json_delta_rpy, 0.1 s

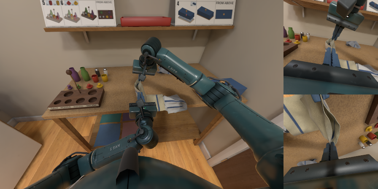R 576 -48 186, 43 16 -89, 0 98 18, 2. L 460 -35 166, 100 3 0, 3 -100 -7, 2. Base. Head -6 41. Camera 113 -8 476, 75 -7 -66, -10 -100 0

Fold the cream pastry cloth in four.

{"right": {"position": {"x": 0.1, "y": 10.6, "z": -2.3}, "rotation": {"roll": -1.4, "pitch": 0.0, "yaw": 0.0}}, "left": {"position": {"x": -0.7, "y": 10.2, "z": -2.2}, "rotation": {"roll": -3.7, "pitch": -0.5, "yaw": 0.4}, "grip": 0.00}}
